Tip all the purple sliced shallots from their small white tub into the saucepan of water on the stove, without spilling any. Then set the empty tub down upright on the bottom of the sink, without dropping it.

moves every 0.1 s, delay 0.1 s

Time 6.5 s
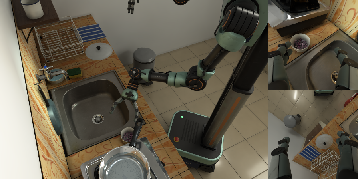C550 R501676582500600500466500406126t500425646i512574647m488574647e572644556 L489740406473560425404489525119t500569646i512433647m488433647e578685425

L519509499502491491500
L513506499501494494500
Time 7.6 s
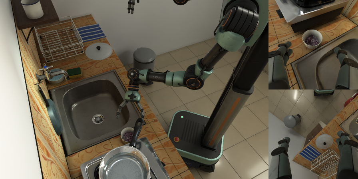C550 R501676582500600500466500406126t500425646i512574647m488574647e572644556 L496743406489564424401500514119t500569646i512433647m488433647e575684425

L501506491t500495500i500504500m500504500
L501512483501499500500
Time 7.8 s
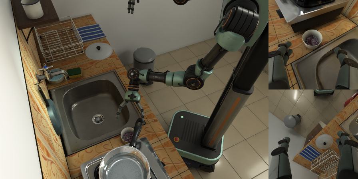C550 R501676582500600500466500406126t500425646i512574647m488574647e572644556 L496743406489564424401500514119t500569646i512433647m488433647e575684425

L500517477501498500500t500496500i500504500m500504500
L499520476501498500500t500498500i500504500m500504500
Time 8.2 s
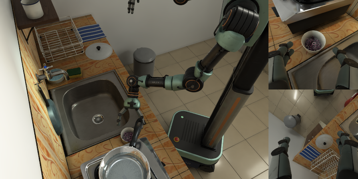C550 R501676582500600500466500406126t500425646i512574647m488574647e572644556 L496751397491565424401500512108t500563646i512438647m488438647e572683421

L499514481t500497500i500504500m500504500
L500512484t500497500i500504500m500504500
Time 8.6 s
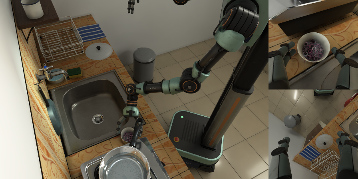C550 R501676582500600500466500406126t500425646i512574647m488574647e572644556 L495757389492565424401500511100t500560646i512443647m488443647e568681418

L500503495t500497500i500504500m500504500
Lt500497500i500504500m500504500
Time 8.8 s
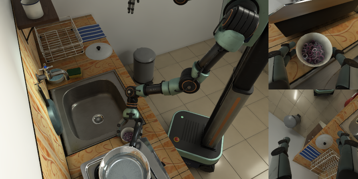C550 R501676582500600500466500406126t500425646i512574647m488574647e572644556 L495759387492565424401500511096t500558646i512445647m488445647e567681417

Lt500497500i500504500m500504500
Lt500497500i500504500m500504500
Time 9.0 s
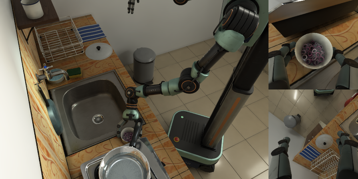C550 R501676582500600500466500406126t500425646i512574647m488574647e572644556 L494759387492565424401500511092t500557646i512447647m488447647e567681417

Lt500496500i500504500m500504500
Li500504500m500504500
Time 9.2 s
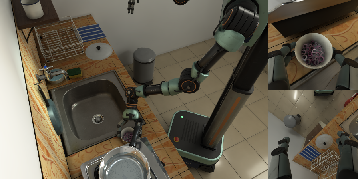C550 R501676582500600500466500406126t500425646i512574647m488574647e572644556 L494759387492565424401500511088t500555646i512449647m488449647e567681417

Lt500496500i500504500m500504500
Lt500496500i500504500m500504500
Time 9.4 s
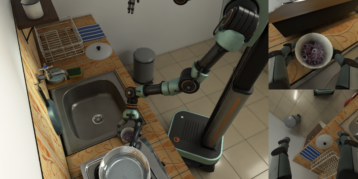C550 R501676582500600500466500406126t500425646i512574647m488574647e572644556 L494759387492565424401500511083t500552646i512452647m488452647e567681417

Lt500496500i500505500m500505500
Lt500501500i500500499m500505500
Lt500500499m500500499
Lt500495500i500503500m500502500
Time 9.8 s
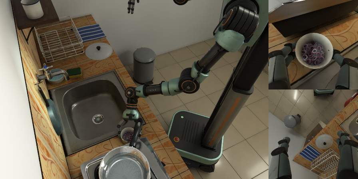C550 R501676582500600500466500406126t500425646i512574647m488574647e572644556 L494759387492565424401500511080t500552646i512454646m488456647e567681417

Lt500489500i500507500m500505500
Lt500487500i500509500m500508500
L501497500i500509500m500509500
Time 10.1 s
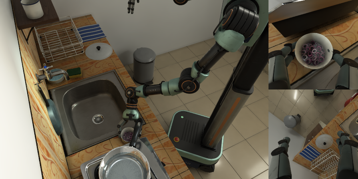C550 R501676582500600500466500406126t500425646i512574647m488574647e572644556 L494759387492565424401500511077t500549646i512454646m488455647e567681417

L500491502500499500500t500488500i500511500m500511500
L499483504500498500500
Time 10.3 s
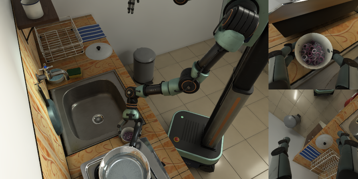C550 R501676582500600500466500406126t500425646i512574647m488574647e572644556 L494759387492565424401500511077t500548646i512454646m488455647e567681417

L496474504500496500500m500510499
L493466502500495500500
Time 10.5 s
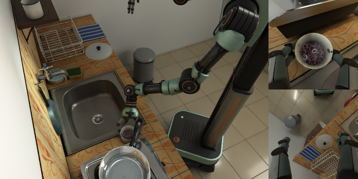C550 R501676582500600500466500406126t500425646i512574647m488574647e572644556 L494755388493565424400500509076t500549646i512454647m488456647e568681417

L486458496499493500500
L482456490499493500500
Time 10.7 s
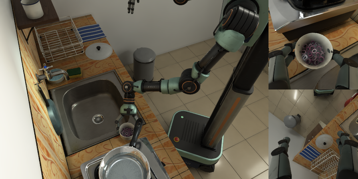C550 R501676582500600500466500406126t500425646i512574647m488574647e572644556 L492748388496565424400500505076t500549646i512454647m488456647e567681416

L479454483500492502500
L480455478500492503500
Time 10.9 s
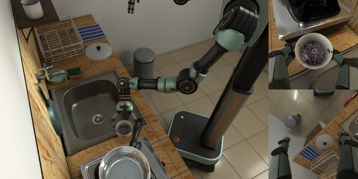C550 R501676582500600500466500406126t500425646i512574647m488574647e572644556 L487738386500565424400500500076t500549646i512454647m488456647e564679415

L481454475500492504500
L484455475500492504500
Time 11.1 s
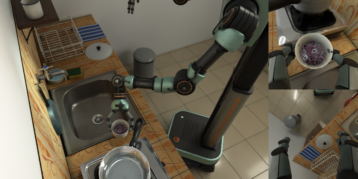C550 R501676582500600500466500406126t500425646i512574647m488574647e572644556 L483729381503565424400497494076t500549646i512454647m488456647e560677411

L486454473501492505500
L488455471501493505500
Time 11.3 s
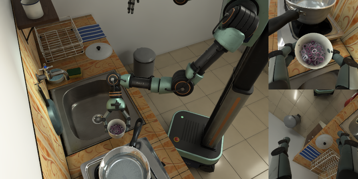C550 R501676582500600500466500406126t500425646i512574647m488574647e572644556 L480720375505565424401494488076t500549646i512454647m488456647e556674407

L490458471501494506500
L492464473501495506500
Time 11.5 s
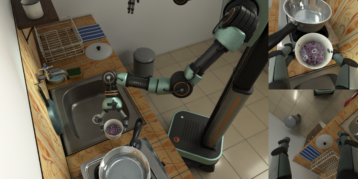C550 R501676582500600500466500406126t500425646i512574647m488574647e572644556 L477711369506566425402490483076t500549646i512454647m488456647e553671402

L494471476501496505500
L497479482501498504500
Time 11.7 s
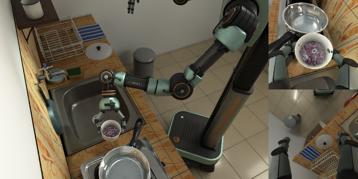C550 R501676582500600500466500406126t500425646i512574647m488574647e572644556 L475704364506567426403486480076t500549646i512454647m488456647e551668397

L500487490
L501495497
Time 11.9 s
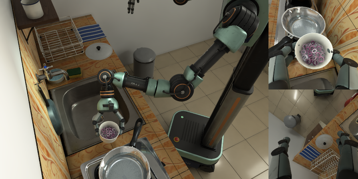C550 R501676582500600500466500406126t500425646i512574647m488574647e572644556 L474701360505568427404484479076t500549646i512454647m488456647e550666394

hold
hold
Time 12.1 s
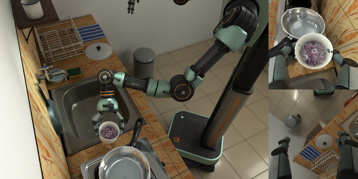C550 R501676582500600500466500406126t500425646i512574647m488574647e572644556 L474700360505568427404484479076t500549646i512454647m488456647e551665393

hold
hold
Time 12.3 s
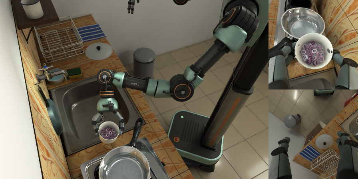C550 R501676582500600500466500406126t500425646i512574647m488574647e572644556 L474700360505568427404484479076t500549646i512454647m488456647e550665393

L503498501
hold
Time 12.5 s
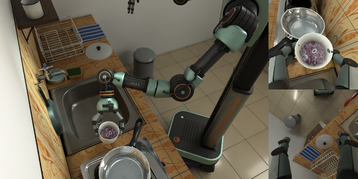C550 R501676582500600500466500406126t500425646i512574647m488574647e572644556 L474700360505568427404484479076t500549646i512454647m488456647e550665393

hold
hold
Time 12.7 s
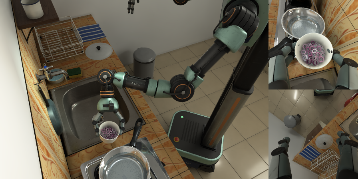C550 R501676582500600500466500406126t500425646i512574647m488574647e572644556 L474700360505568427404484479076t500549646i512454647m488456647e551665393

L500491492500498503500
L499483483500497505500
L498478474500497508500
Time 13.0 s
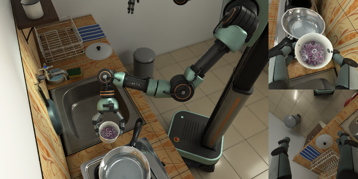C550 R501676582500600500466500406126t500425646i512574647m488574647e572644556 L474699359505568427404483478076t500549646i512454647m488456647e551665392

L499478469500496511500
L500480465500494514500
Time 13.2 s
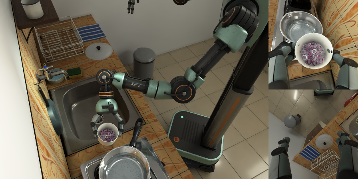C550 R501676582500600500466500406126t500425646i512574647m488574647e572644556 L473695354503568427406478476076t500549646i512454647m488456647e551663387

L501484465499493516500
L503489469498493518500
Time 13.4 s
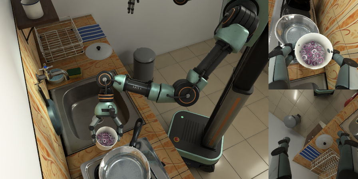C550 R501676582500600500466500406126t500425646i512574647m488574647e572644556 L473691346499568427409469472076t500549646i512454647m488456647e552660381

L504495473497493518500
L506499477498493518500
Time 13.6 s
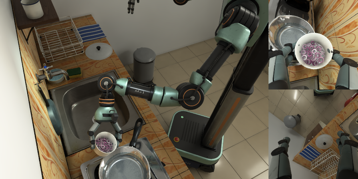C550 R501676582500600500466500406126t500425646i512574647m488574647e572644556 L473689340495567426415458468076t500549646i512454647m488456647e555657375

L507501480498493518500
L507501483498493518500
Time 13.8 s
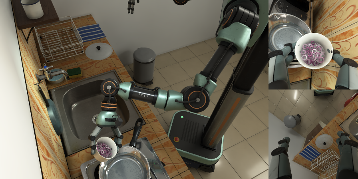C550 R501676582500600500466500406126t500425646i512574647m488574647e572644557 L473689334490564424423447464076t500549646i512454647m488456647e559655370

L507502485498493518500
L507503487499493519500
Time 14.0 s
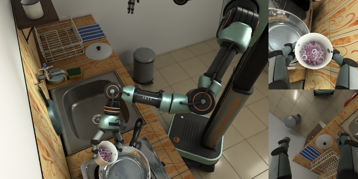C550 R501676582500600500466500406126t500425646i512574647m488574647e572644557 L474690331486562422433437462076t500549646i512454647m488456647e562653366

L508503489499493519500
L508502490499493518500
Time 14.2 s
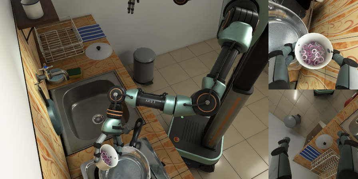C550 R501676582500600500466500406126t500425646i512574647m488574647e572644557 L475691328482559421444428459076t500549646i512454647m488456647e565652362

L509502492500492518500
L509501493500493518500
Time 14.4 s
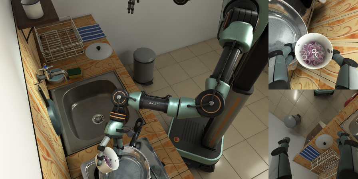C550 R501676582500600500466500406126t500425646i512574647m488574647e572644557 L477691325478555420456421457076t500549646i512454647m488456647e568650360

L508500494500493518500
L508499494499493518500
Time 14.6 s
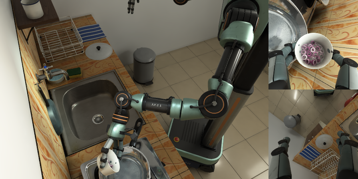C550 R501676582500600500466500406126t500425646i512574647m488574647e572644557 L478692324476552418469416455076t500549646i512454647m488456647e570648358

L508500496499493519500
L509499497500494518500
